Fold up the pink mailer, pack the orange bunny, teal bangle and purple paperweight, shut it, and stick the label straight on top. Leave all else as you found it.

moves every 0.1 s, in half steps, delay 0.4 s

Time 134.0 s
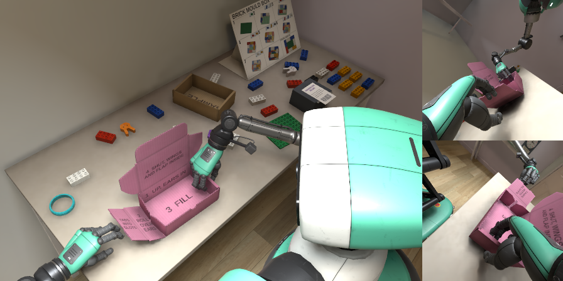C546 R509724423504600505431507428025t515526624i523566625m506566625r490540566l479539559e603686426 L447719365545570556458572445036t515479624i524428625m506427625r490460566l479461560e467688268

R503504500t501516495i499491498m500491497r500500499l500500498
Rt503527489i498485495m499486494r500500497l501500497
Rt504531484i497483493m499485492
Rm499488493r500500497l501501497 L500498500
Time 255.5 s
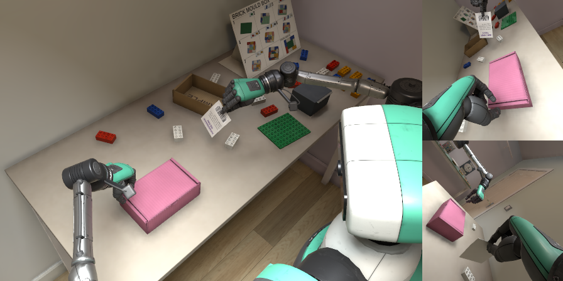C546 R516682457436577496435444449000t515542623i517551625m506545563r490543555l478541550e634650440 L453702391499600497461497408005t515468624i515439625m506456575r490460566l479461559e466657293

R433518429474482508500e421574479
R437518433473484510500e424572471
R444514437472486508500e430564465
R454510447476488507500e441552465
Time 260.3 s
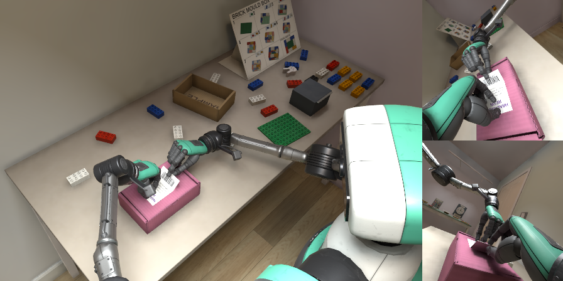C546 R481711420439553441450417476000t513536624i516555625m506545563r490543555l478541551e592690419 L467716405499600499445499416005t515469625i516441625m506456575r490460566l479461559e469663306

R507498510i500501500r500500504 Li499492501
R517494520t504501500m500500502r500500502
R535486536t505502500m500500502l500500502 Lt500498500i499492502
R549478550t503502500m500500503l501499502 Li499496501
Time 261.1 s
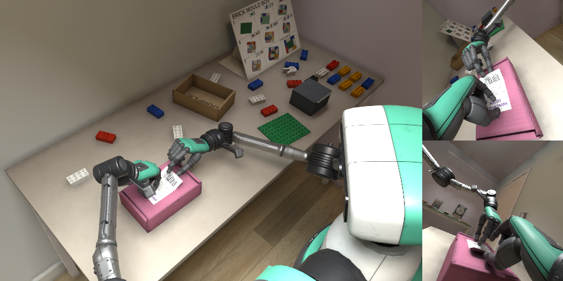C546 R484710423439553441451417476016t515523625i516565625m507543571r490540565l478540557e594690420 L467716405500600500445500416007t515468624i515434626m506456575r490460566l479461559e469663306

R545470523523514480500t499491501i499511501 L521474521499506501500i502512496m500500497r500500497l501500497
R548470517527514479500t499494501i499508501 L546488544499510501500t499510503i499491503m500500502r500500502l500500502
R548474515530514479500t500491500i500509500 L539518534499508501500i498491503m500500502r500500502e512502538
R541480513528514480500t500493500i500507500 L513536513r500499503e507506513
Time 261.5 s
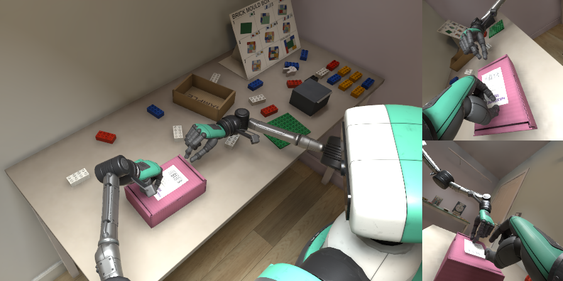C546 R497704435439560448445421473005t516532623i516560624m507543572r490540565l479539558e611687428 L467716405500600499445499416000t516458621i517446623m507456572r490460564l479461557e469663306

R521486507517508489500 L497528497m500500502r500500502l500500502
L494516494
R497502500 L494496494i499496501
R497502503500500500500 L500478500i499496501
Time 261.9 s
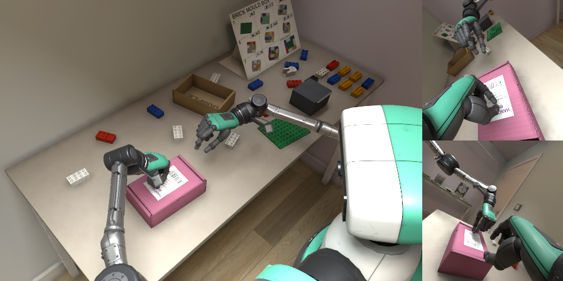C546 R506699439444576466432435466017t515524624i515570625m507543574r490540566l479539560e623680432 L473714411499600498441498419000t515464623i516442625m507456572r490460564l479461558e471663313

L525478526499506501500
L548492546500510500500i500499500
L536520534500508500500i500501500
L510536510
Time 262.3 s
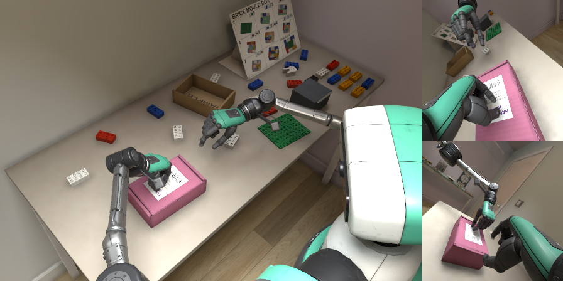C546 R509698440447581473428441464026t515518624i515575625m507543574r490540566l479539560e627676433 L473715411499600499441499419005t515468624i515439625m507456574r490460566l479461560e470663312

L497528497
hold
hold
Li500499500
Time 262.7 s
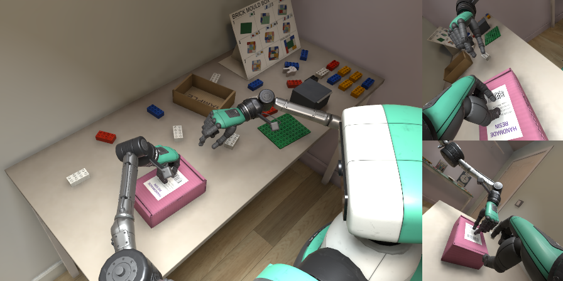C546 R509698440447581474428441464026t515518624i515575625m507543574r490540566l479539560e627676433 L480714418499600499437498422006t515468624i515437626m507456574r490460566l479461560e473663319

hold
hold
hold
hold
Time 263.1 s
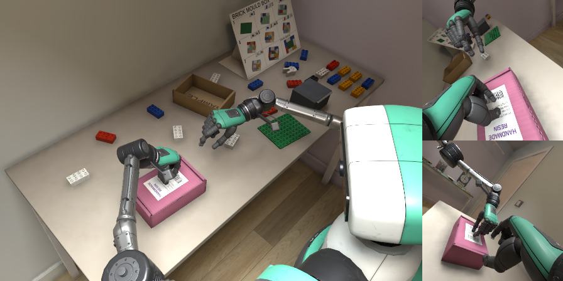C546 R509698440447581474428441464026t515518624i515575625m507543574r490540566l479539560e627676433 L480716418500600500437500423005t515468624i515439625m507456574r490460566l479461560e474664319

R497502503 Li500499501
R496502501
R496502501
hold
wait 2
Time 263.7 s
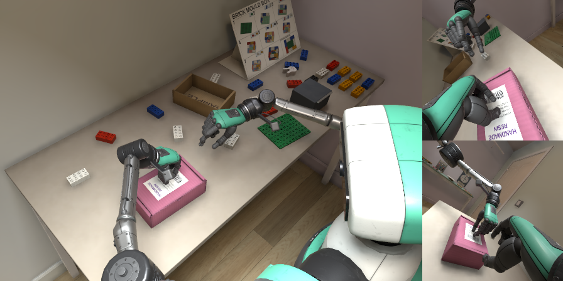C546 R509698440447581474428441464026t515518624i515575625m507543574r490540566l479539560e627676433 L480716418500600500437500422005t515468624i516439625m507456574r490460566l479461560e474664319

L494496494i499498501
L499476496
L518474513499506501500
L537488526499512501500i500501499e514488534
L529510522e512496527
L510522507
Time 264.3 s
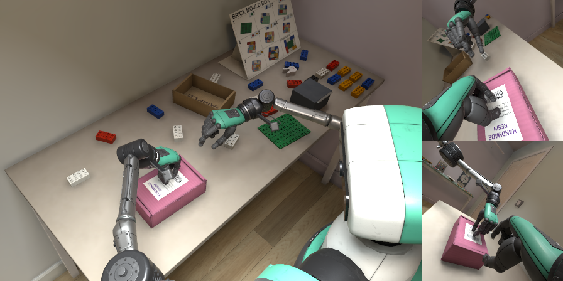C546 R509698440447581474428441464026t515518624i515575625m507543574r490540566l479539560e627677433 L480715418499600499437499423006t515468624i515438626m507456574r490460566l479461560e473664319

L499526499
L497524497
L497520497
hold
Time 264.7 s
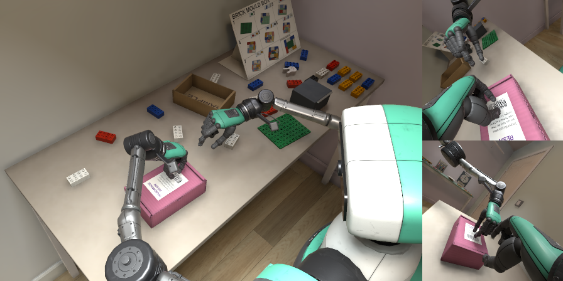C546 R508698440447581474428441464026t515518624i515575625m507543574r490540566l479539560e627677433 L484713421499600498433498426006t515468624i515438625m507456574r490460566l479461560e475662324

hold
hold
Li500498501
hold
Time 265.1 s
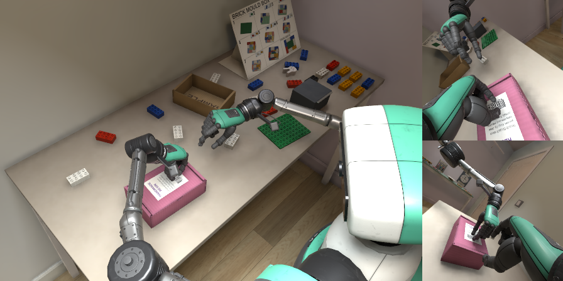C546 R509698440447581474428441464026t515518624i515575625m507543574r490540566l479539560e627677433 L485716422499600500433499426005t515468624i516439625m507456574r490460566l479461560e476664324

L496512496
L496484496
L493454493t500501500i499496501
L476444473500492500500
L457460447500482500500t500503500
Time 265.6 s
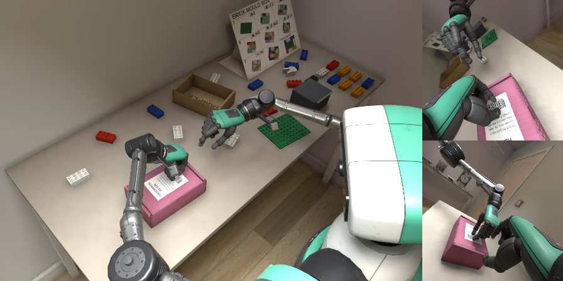C546 R509698440447581474428441464026t515518624i515575625m507543574r490540566l479539560e627677433 L485716422499600500433499426005t515468624i516440625m507456574r490460566l479461560e476664324

L444476434501478499500t500502500e467486423
L441480434501478499500t500502500
L440480436500478500500t500502500i500498499
L441480437500478500500
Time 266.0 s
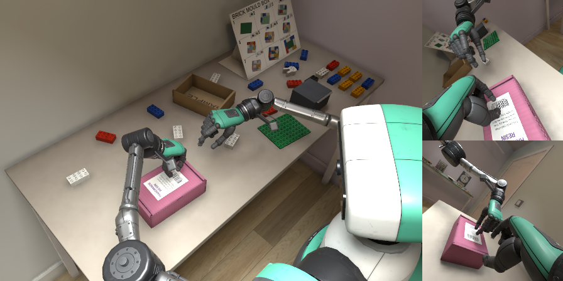C546 R508698441447581474428441464026t515518624i515575625m507543574r490540566l479539560e627677434 L482709420499600499434498425007t515469624i515436626m507456574r490460566l479461560e473661321

L444478437499478499500t500503500i500497500
L444478437500478497500i500497500
L443478436501478499500t500503500i500497500
L445480441500478500500i500498500e498482441
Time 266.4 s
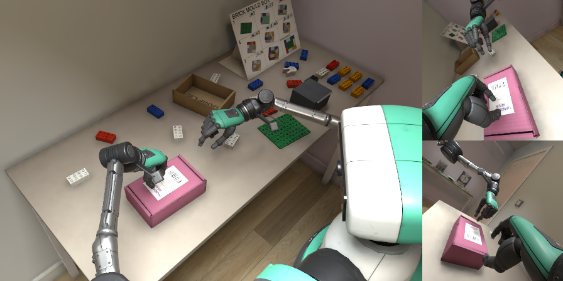C546 R508698440447581474428441464026t515518624i515575625m507543574r490540566l479539560e627677433 L468703404499600500449499414011t515472624i515435625m507456574r490460566l479461560e467658301

L466488463500486500500
L487494487
hold
hold
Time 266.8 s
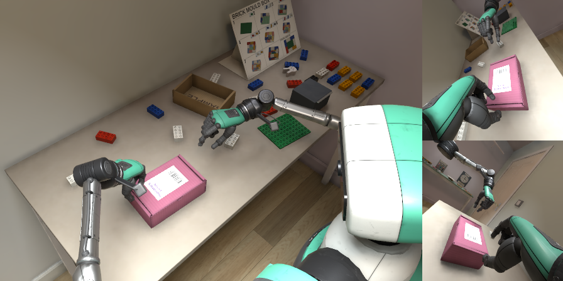C546 R508698440447581474428441464026t515518624i515575625m507543574r490540566l479539560e627677433 L458699392500600500462500407015t515474624i515433625m507456574r490460566l479461560e466657290

hold
hold
hold
hold
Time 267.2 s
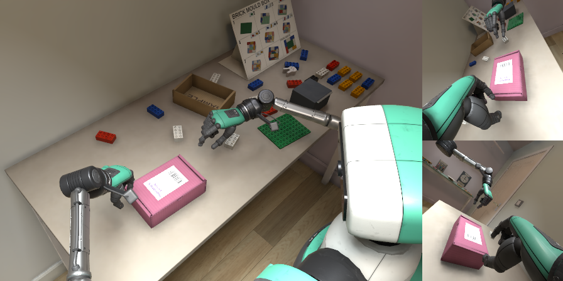C546 R508698440447581474428441464026t515518624i515575625m507543574r490540566l479539560e627677433 L453698387500600500468500405016t515475624i515431625m507456574r490460566l479461560e466655285

hold
hold
hold
hold
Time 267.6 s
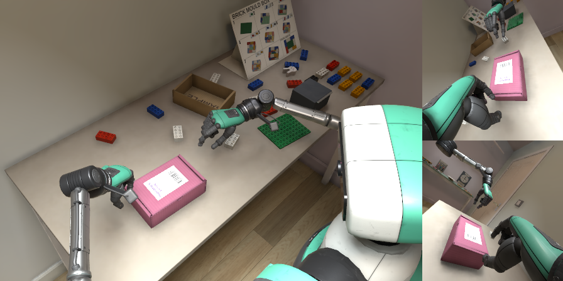C546 R508698440447581474428441464026t515518624i515575625m507543574r490540566l479539560e627677433 L453698387500600500468500405016t515475624i515431625m507456574r490460566l479461560e466655285

hold
hold
hold
hold
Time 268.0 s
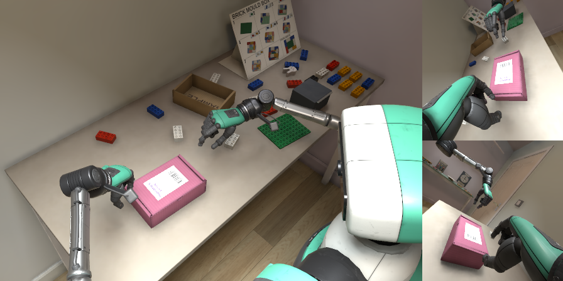C546 R508698440447581474428441464026t515518624i515575625m507543574r490540566l479539560e627677433 L453698387500600500468500405016t515475624i515431625m507456574r490460566l479461560e466655285

done
